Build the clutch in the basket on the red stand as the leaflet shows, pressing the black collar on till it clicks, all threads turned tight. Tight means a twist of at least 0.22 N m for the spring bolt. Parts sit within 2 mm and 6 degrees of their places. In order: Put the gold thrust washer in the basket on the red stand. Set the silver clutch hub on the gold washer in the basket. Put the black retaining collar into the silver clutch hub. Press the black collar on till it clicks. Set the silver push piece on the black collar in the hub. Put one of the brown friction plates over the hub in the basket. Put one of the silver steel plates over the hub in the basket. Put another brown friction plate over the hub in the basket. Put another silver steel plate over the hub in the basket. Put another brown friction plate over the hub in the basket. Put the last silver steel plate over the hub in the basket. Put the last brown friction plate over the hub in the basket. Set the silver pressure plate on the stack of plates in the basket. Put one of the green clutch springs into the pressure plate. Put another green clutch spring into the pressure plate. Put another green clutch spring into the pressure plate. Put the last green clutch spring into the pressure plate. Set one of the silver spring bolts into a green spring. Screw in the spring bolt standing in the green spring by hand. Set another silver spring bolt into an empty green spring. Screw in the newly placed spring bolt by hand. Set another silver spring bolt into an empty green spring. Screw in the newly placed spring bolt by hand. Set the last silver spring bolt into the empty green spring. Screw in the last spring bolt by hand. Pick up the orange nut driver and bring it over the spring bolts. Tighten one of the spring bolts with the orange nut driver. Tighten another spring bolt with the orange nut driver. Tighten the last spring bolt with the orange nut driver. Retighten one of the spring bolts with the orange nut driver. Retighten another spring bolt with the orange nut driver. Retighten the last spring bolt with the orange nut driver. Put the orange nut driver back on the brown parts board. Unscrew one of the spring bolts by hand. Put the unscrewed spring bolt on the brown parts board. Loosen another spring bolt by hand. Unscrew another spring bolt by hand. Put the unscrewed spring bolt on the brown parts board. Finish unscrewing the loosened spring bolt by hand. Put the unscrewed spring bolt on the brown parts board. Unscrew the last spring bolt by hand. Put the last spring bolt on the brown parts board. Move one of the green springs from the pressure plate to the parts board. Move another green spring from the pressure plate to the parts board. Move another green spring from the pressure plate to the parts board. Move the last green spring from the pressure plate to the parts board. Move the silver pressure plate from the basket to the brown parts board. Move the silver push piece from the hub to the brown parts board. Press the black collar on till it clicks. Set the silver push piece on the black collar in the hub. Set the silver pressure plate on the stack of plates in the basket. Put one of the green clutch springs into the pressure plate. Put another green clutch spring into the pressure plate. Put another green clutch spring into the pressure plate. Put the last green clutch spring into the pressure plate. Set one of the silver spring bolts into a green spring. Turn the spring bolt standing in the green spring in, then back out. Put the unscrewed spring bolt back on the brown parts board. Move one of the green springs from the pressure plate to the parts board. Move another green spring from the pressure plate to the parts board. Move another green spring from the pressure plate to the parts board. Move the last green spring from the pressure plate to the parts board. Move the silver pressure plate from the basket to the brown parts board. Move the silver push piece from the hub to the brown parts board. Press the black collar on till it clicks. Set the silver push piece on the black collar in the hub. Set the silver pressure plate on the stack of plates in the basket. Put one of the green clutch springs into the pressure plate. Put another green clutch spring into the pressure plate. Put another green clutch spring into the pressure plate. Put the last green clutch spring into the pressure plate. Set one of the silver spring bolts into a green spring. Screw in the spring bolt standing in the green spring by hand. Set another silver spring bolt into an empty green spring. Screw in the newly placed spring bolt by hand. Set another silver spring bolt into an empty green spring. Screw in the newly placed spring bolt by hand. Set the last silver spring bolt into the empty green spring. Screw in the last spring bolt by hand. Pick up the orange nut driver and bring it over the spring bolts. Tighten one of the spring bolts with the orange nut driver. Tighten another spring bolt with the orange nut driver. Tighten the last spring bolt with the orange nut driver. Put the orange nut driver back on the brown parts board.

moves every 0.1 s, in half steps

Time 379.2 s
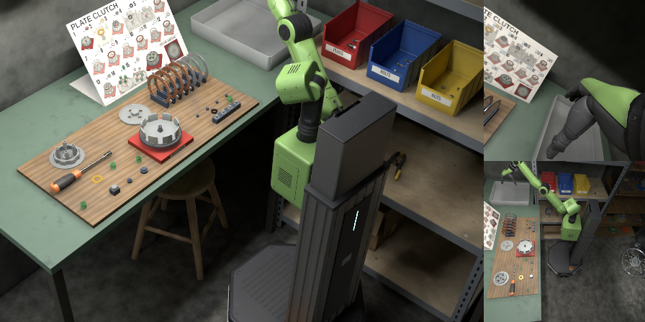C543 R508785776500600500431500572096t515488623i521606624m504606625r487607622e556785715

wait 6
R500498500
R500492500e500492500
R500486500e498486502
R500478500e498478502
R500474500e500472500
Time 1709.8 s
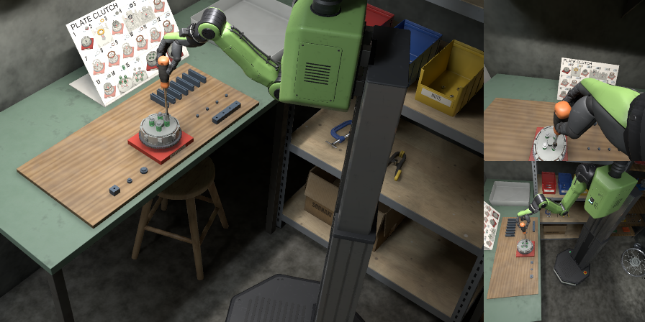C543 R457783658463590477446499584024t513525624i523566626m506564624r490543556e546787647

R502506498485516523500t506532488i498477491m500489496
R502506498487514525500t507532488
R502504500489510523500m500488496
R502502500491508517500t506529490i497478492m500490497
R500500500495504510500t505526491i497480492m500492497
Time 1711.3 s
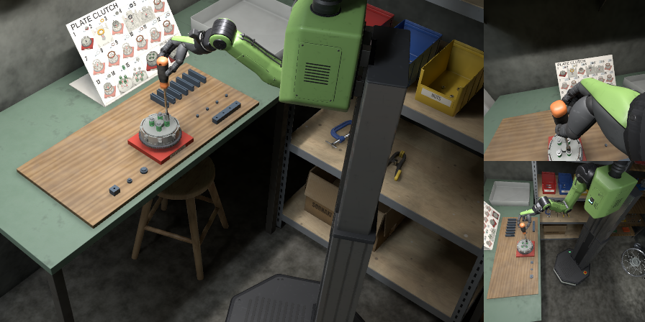C543 R457784658443578473456499590031t514522624i524569626m506566625r490543556e558788647

Rt501490500i500512499m500514500r500499505
Rt501492500r500497506
Rt500496500i499505500r500498506
Rr500499505
hold
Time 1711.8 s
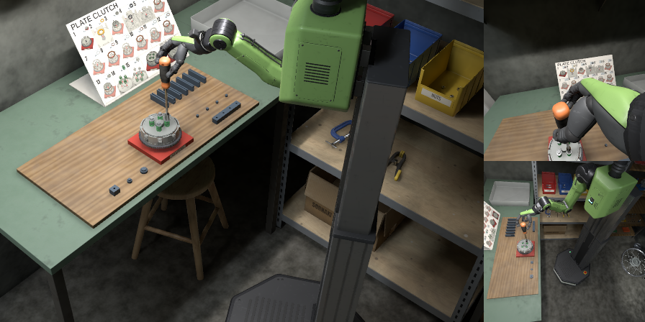C543 R457784658443578473456499590053t515513624i524581625m506580625r490540564e558788647

hold
R500500500500500498500r500500501
R498500500502498494500
R496498500507494488500
R496498500511490481500
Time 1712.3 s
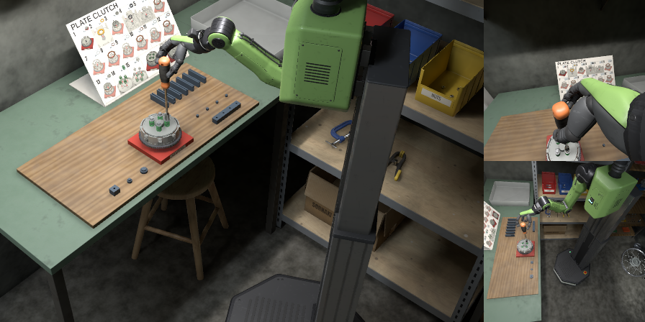C543 R457784658447581474455499589053t514512624i523581625m506580625r490540566e555788647

R494498498513486477500
R496496496515482473500
R496496496517478473500
R496496496517476475500
R496498496517476477500
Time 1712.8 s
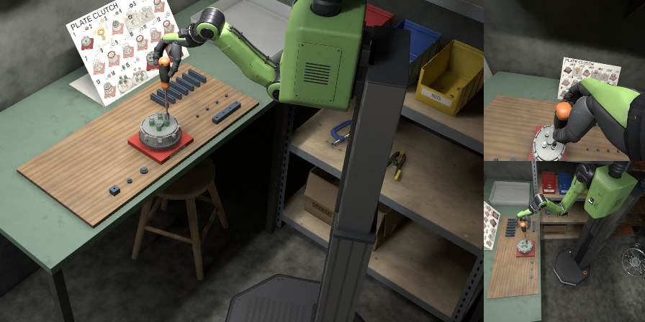C543 R457784658470593479441499581053t514513624i523581625m506580625r490540566e543787646

R496496496517474479500
R496498496517472481500
R496498496517472483500
R496500496517470485500
R496498496517470487500
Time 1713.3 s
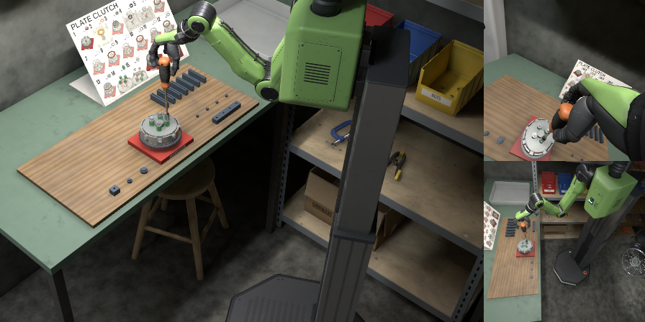C543 R456783657490599488423499563053t514513624i523581625m506580625r490540566e535785645

R498500496517470487500
R498500496517470487500
R498498496517468489500
R498498496518468491500
R500500496520468493500
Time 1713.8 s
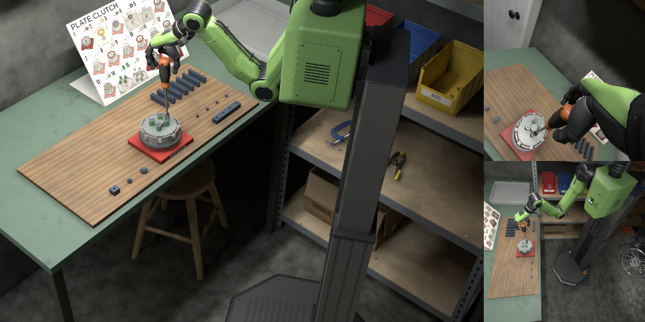C543 R456783657501600503408500539053t514513624i523581625m506580625r490540566e531785643

R500500496520468495500
R500500496520468495500
R500500496520470495500
R500502496520470497500
R502502494520468497500
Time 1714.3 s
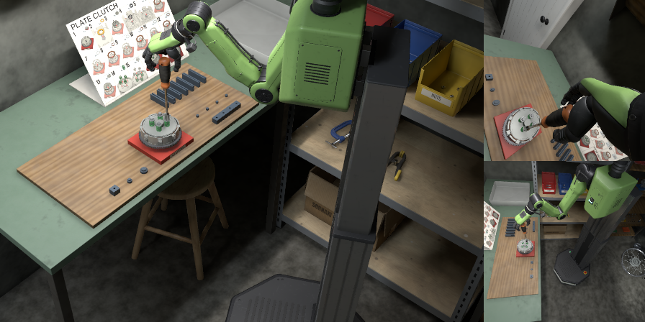C543 R456783657502598521401500512053t514513624i523581625m506580625r490540566e532785641

R502502494520468499500
R502500494522470501500
R502500496522470503500
R502502496522470503500
R502502496524472503500
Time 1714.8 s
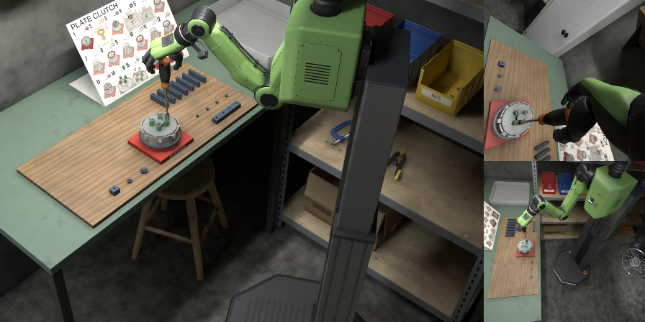C543 R456783657493591540401500484053t514513624i523581625m506580625r490540566e535787637

R504502496524472505500
R504502496524474507500
R504504496523476509500
R504502498518482507500
R504502498514488505500
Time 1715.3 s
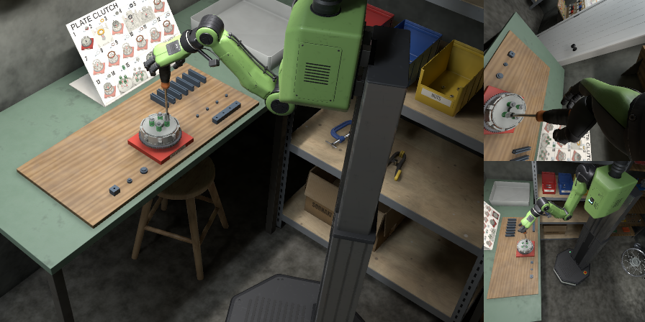C543 R457784656478581554407500463053t514513624i523581625m506580625r490540566e543789634

R500500500508492504500
hold
hold
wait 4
Rt501506500i500495500m500495500
hold
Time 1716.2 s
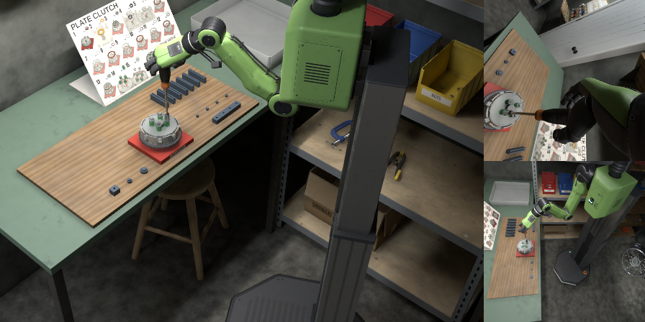C543 R457784656475579557408500460051t515514624i523580625m506579625r490540566e544790633

Ri500495500m500495500
Rt500504500i500495500m500495500
Ri500495500m500495500
Rt500503500i500495500m500495500
Rt500503500i500495500m500495500
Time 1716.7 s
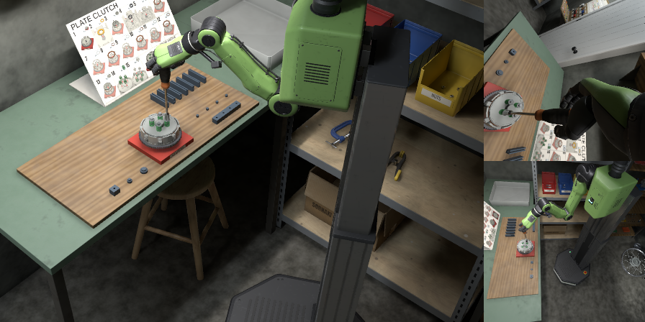C543 R457783656475579557408500460036t515520624i523571625m506571625r490540566e544790633

Rt500503500i500495500m500495500
Rt500503500i500495500m500495500
Rt500499500i500499500m500495500
Rm500495500
Rt501513498i499493498m500496498r500500499
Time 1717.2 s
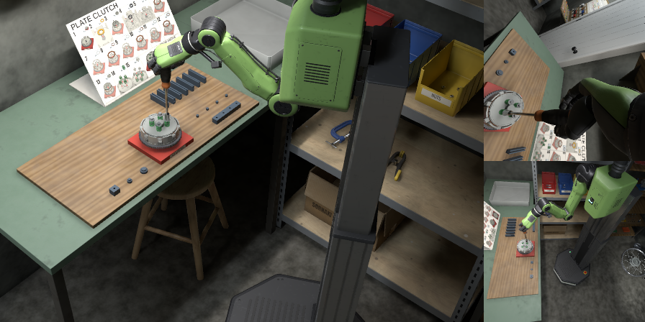C543 R457783656475579557408500460031t515520624i523568626m506564626r490540566e544790633

Rt502526494i499487497m500492496r500500497
Rt501523494i499490497m500493496
Rt502522494i499489497m500491496r500500497
Rt502523493i498487496m500490496r500500497
Rt502523493
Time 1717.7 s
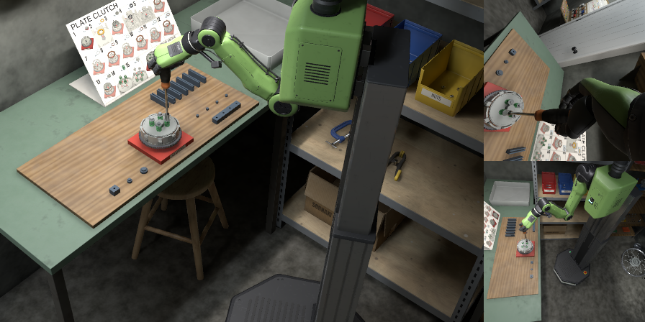C543 R457783656475579557408500460027t515524624i524567625m506564625r490540562e544790633

Rt502524493i498486496r500500497
Rt502525492m499489495r500501497
R500500500498502498500t502526492
R500500500496504498500i498485495m499488495r500501498
R498500502490508497500t503527491r500501498
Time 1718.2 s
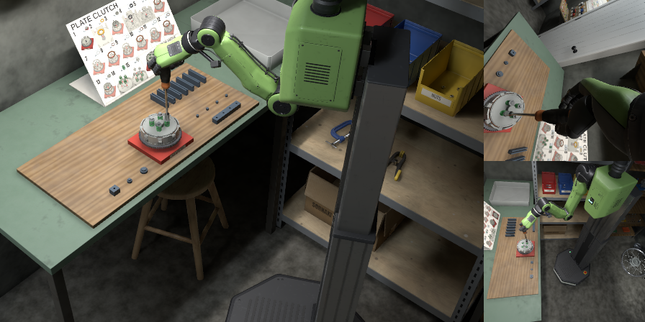C543 R457784656477580555407500462026t515524624i524566625m506564625r490541557e544790633

R498498502486514493500
R496498504480520493500t504528490i497485495r500501499
R496498504480522493500t504529490i497484495m500488495r499502499
R498498504480522495500
R498498502480522495500t504530490m500487495
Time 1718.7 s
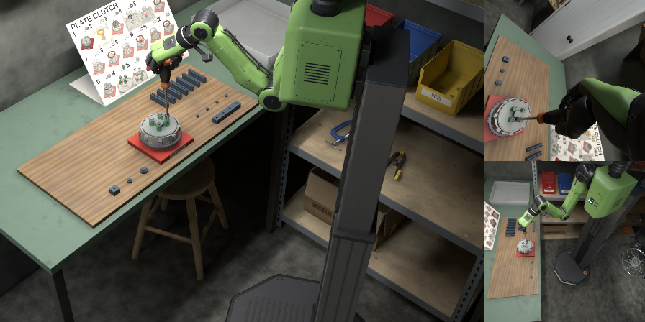C543 R456783657490589544402500479026t515524624i524566625m506564624r489544555e537788636

R498498502480524495500t504530489i498483494
R496498502480524497500t505531489i498482494
R496500502482524499500t505532488m499487494
R498500502482526499500
R500500502482526499500
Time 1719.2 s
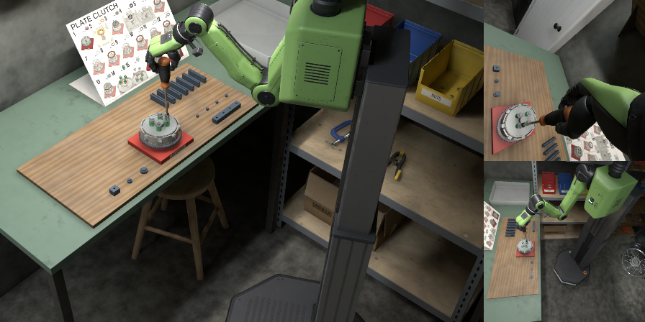C543 R456783657500596529400500501025t515525624i525566625m506564624r489544555e533786639

R500500502482526501500
R498500502482526501500
R498500502482526503500
R498500500484526503500
R500500500484526503500
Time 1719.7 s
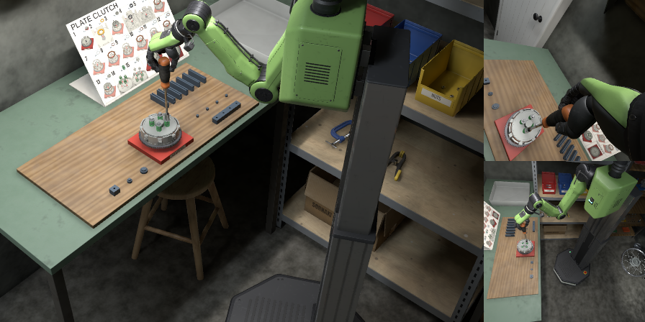C543 R456783657503599514403500524024t515525624i525565625m506564624r489544555e531785642

R500500500484526505500
R500500500484526507500
R500500500484526507500
R500500500484526507500
R500500500484526507500t506531489i496483494m500488496
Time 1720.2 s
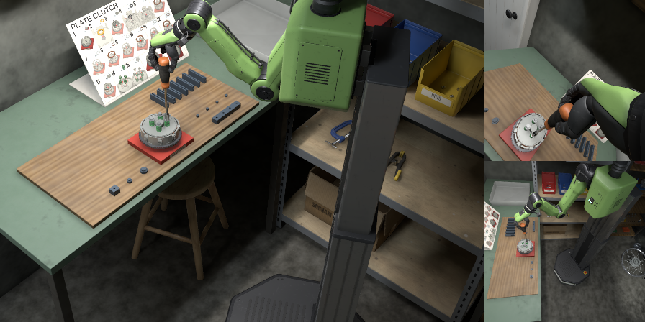C543 R456783658499600500411500546024t515525624i525565625m506564624r489544555e532785644

R500500500484526509500
R500500500484526509500
R500500500485526511500
R500502498485526511500i496481493
R502502498485524513500
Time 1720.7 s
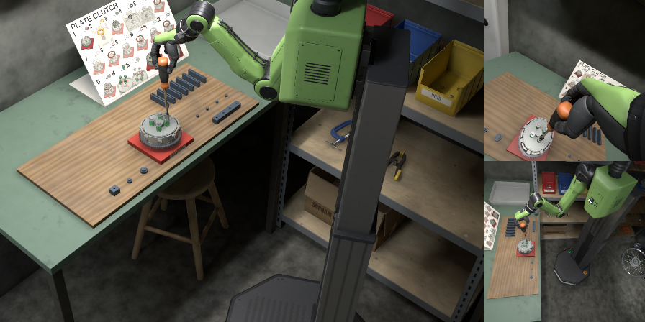C543 R457783658489599488424500565025t517525624i525566626m506564623r489544555e535785645

R502502498485524513500
R502502498485524515500
R500502498485524517500
R502502496485522517500
R502502496485520519500
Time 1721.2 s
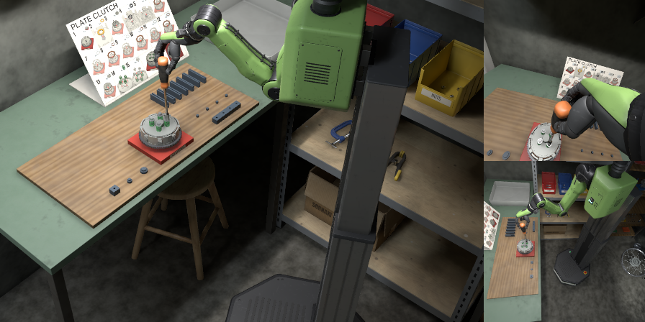C543 R457783658473594480439500579025t518525624i525566626m506564623r489544555e541786646

R502502496485520521500t502531488m500489497
R502502496485520521500
R502504498485518523500
R502506498485516525500
R504506498485514525500t505528490i497482493m500489497
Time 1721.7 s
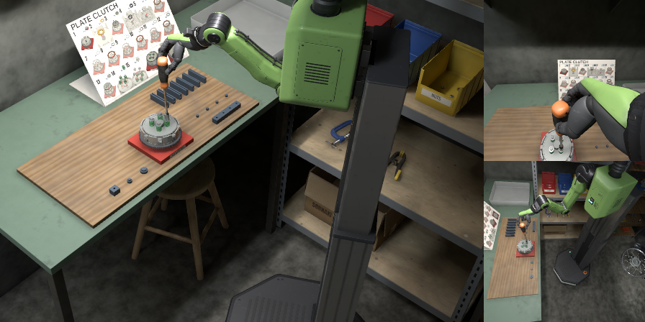C543 R457783658452584475452499588025t514525624i524567626m506564624r489544555e551788647

R504504498487510521500t506530489i497480493m500488496
R502502498491508517500
R500502498495504510500t505527491i497481493m500488496
Rt505530489i496480492m500487495
Rt504523493i497483494m500490497
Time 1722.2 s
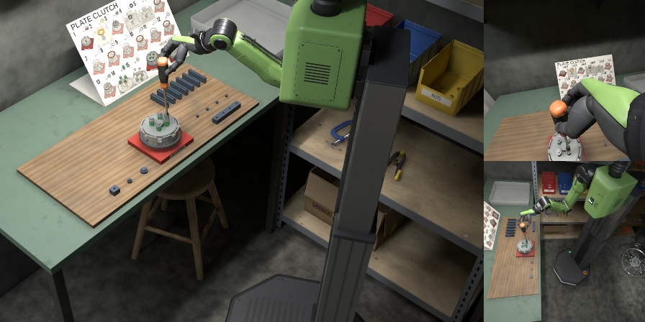C543 R457784658443578473457500590026t515525624i524567626m506565625r489544555e558788647

Rt504521494i497485495m500492498
hold
Ri498485495
Rt503517496i499488497m500494498
Rt501506499i500496499m500498499
Rt500499500i500501500m500501500
Rt500498500i499502500m500503500
Rt500497500i499503500m500504500
Rt500496500i499504500m500505500
Rt500490500i500511499m500512500r500498504
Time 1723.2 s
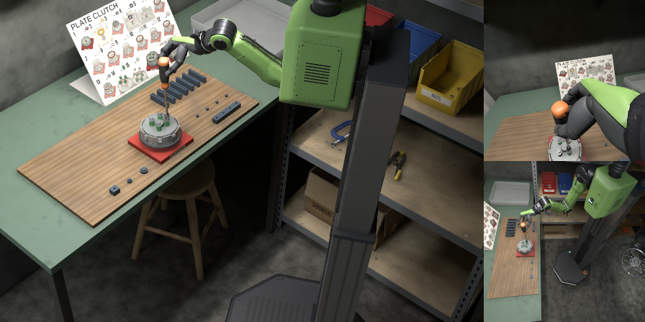C543 R457784658443577473457500590036t515520624i523572626m506570625r489544556e558788647

Rm500512500r500499505
Rt500494500r500499505
Rr501499505
Rr501499505
Rr500499504
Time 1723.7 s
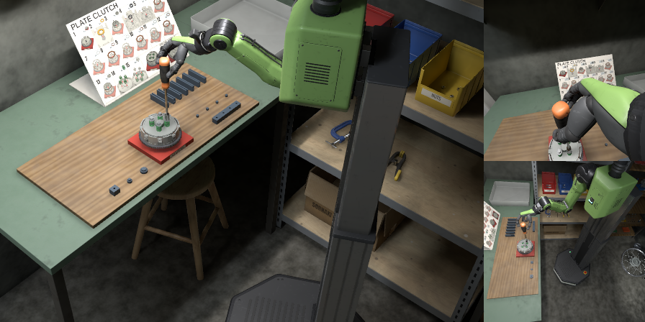C543 R457784658443577473457500590053t515512624i523580625m506580625r490541564e558788647

Rt500501500
R498500500502498496500r500499501
R498498500506496492500
R496498500509492485500
R496498498511488479500
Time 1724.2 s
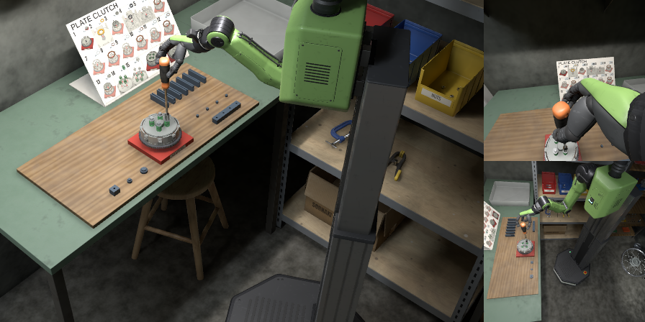C543 R457784658450583474453499588052t515513624i523580625m506581625r490540566e555788647

R494496498515484473500
R494496496515480473500
R494496496517478473500
R496498496517476475500
R496496498517474479500
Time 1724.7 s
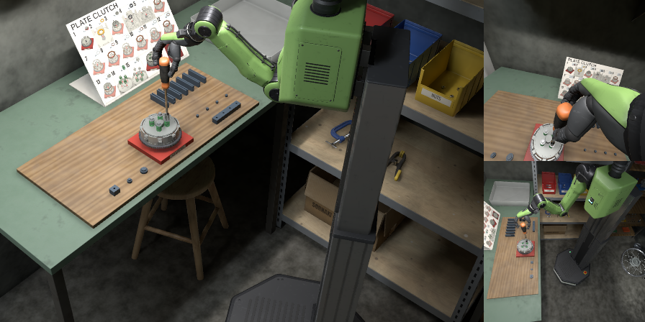C543 R457784657475595480437500578052t515513624i523580625m506581625r490540566e542787646

R496498498517474481500
R496498496517472481500
R496498496517470483500
R498498496517470485500
R498498496517470487500
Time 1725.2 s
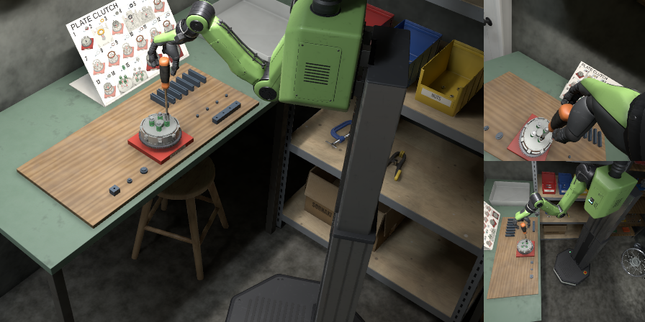C543 R456783657493599491419500559052t515513624i523580625m506581625r490540566e534785644

R498500496517468489500
R498500496517468489500
R498500496518468491500
R498500496518468491500
R498500496518468493500
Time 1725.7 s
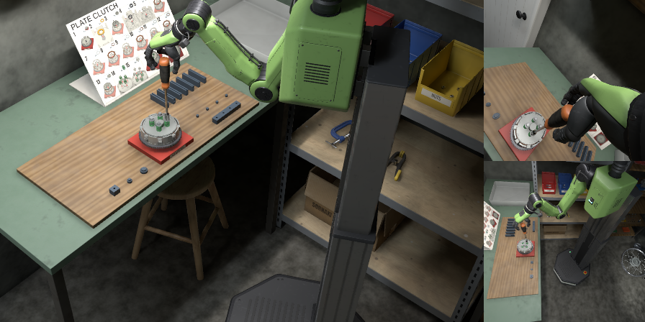C543 R456783657503600507406500534052t515513624i523580625m506581625r490540566e531785643

R500500496520468495500
R500500496520468495500
R502500496520468497500
R502500494520470497500
R502502494520470499500
